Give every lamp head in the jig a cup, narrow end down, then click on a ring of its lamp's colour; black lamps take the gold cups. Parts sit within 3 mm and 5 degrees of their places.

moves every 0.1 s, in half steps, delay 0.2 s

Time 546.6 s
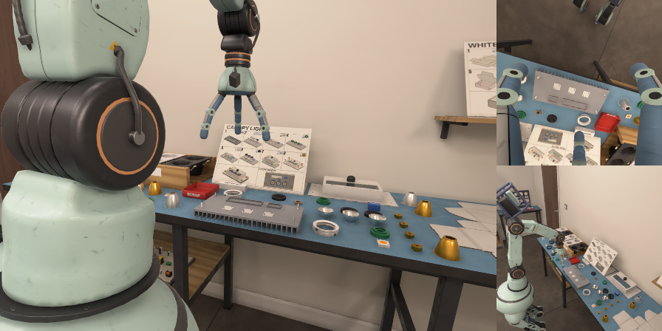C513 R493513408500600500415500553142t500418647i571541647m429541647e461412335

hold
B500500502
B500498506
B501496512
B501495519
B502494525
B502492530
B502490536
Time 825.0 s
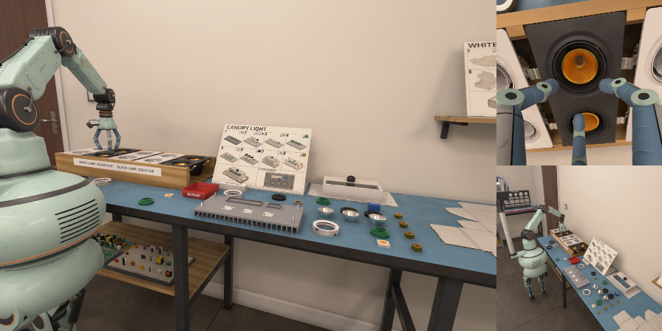C513 R328553574500600501445499583063t500460646i534520647m466520647e326447500

R471500395498502499500
R470500392498504499500
R470502397
R472510405497502501500
R477524420497502501500
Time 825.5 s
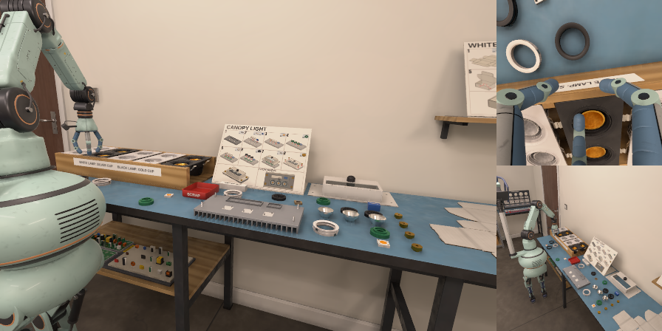C513 R319553546500600501448499585063t500460646i534520647m466520647e320431483

R484548446497502501500
R492564471
R498556492500502500500
R499540497500502500500
R500520500
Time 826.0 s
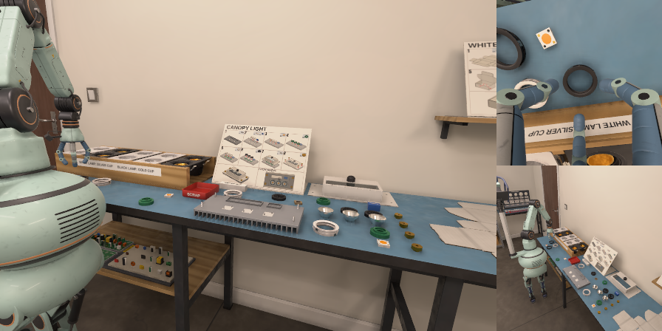C513 R315564530500600500449500586063t500460646i534520647m466520647e317429478

hold
R500500500
hold
R500500500
R501502503500506500500
R502506504500512500500
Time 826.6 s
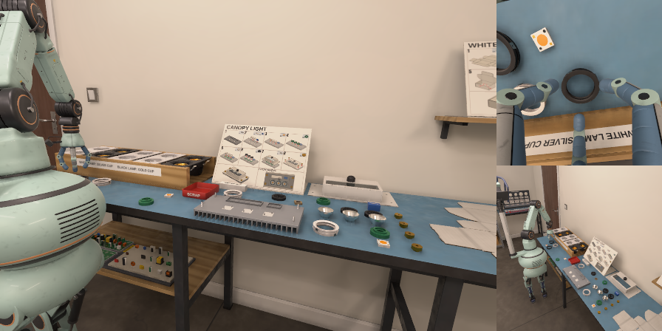C513 R314567530500600500449500586063t500460646i534520647m466520647e316432481

R501512506500522500500
R502516508500530500500
R502520508500534500500
R502524508500532500500
R502528508500524500500
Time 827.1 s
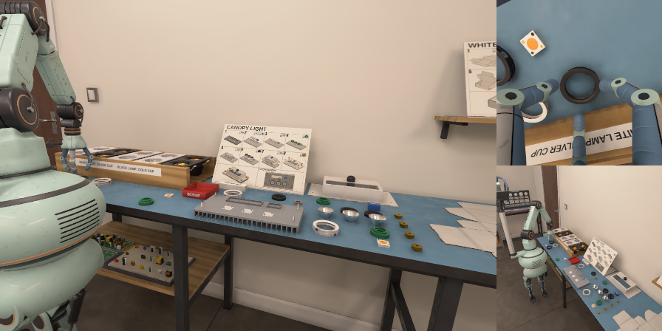C513 R315570531500600500467500594063t500460646i534520647m466520647e316433484

R501532506500514500500
R500526500500506500500
R501516498
R500506500
hold
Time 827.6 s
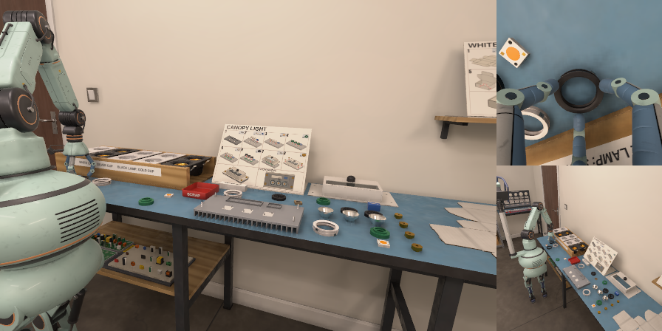C513 R315578532500600500482500598063t500460646i534520647m466520647e315438489

R500502500t500505500i496498500
hold
Rt500505500
Rt500505500i496497500
Rt500502499i497498499m503498499
Rt500505499i492495498m509495499
Rt500506498i490494497m510494498
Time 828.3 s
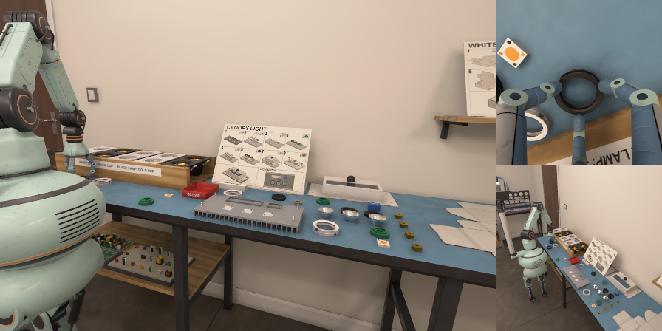C513 R315578532500600500482500598057t500465646i531519646m467519646e315439490

Rt500507498i490494497m510495498
Rt500508498i489493497m510494497
Rt500509498i488493497m511494497
hold
R500502500
R500492500
R500476500
R500448500
R501424498
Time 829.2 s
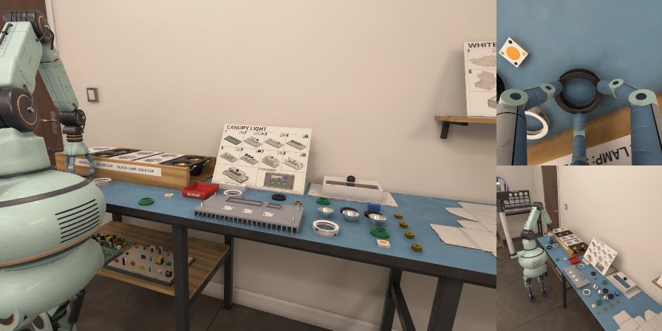C513 R315576533500600500482500598056t500465646i531518647m468519646e315438489

R509414501
R523418505
R551442513
R577464520
R591482524
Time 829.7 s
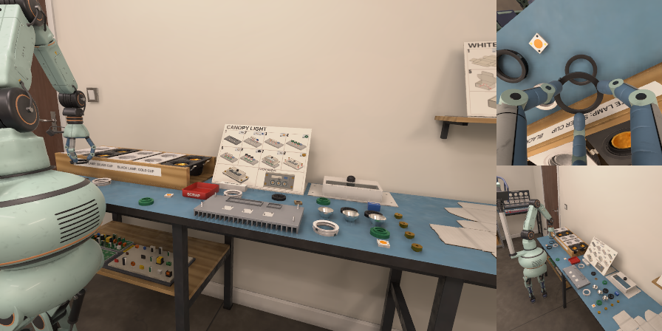C513 R319556533500600500482500598056t500465646i531518647m468519646e319428477

R600490524
R605494525
R604494526
R605494525
R605494525
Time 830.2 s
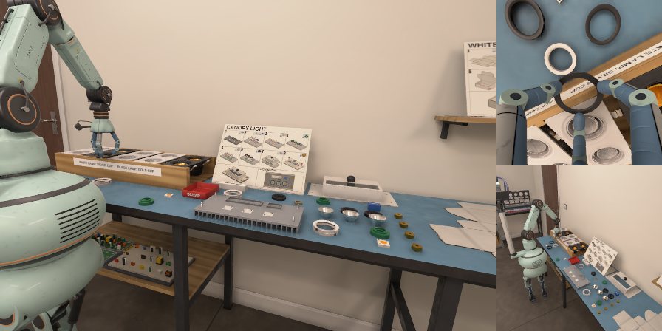C513 R346552540499600500482500598056t500465646i531518647m468519646e330427479

R603492524
R605492525
R605494525
R604494526
R605492528
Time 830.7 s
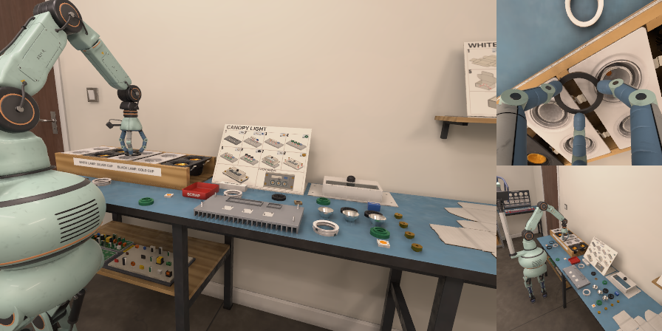C513 R374550546500600500482500598056t500465646i531518647m468519646e344431484

R606492526
R603494524
R605494525
R604494526
R604494526
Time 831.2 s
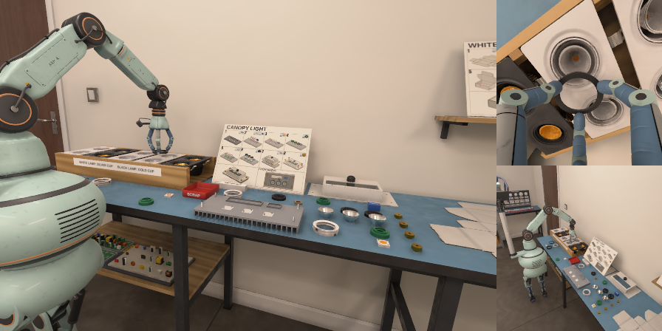C513 R404548553500600499482501598056t500465646i531518647m468519646e360440490

R605492525
R600494524
R588504521503500499500
R571514518
R546520512
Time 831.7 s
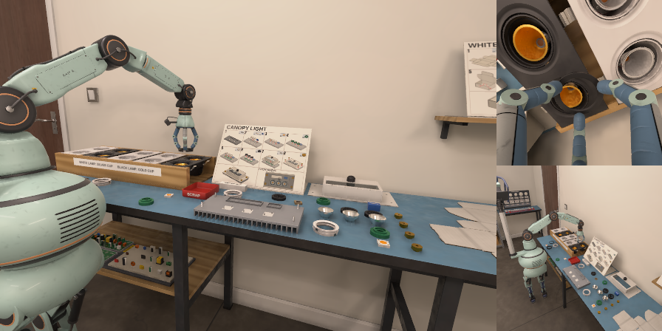C513 R432546560500600499482501598056t500465646i531518647m468519646e378455495

R522520506
R506512501
hold
hold
hold
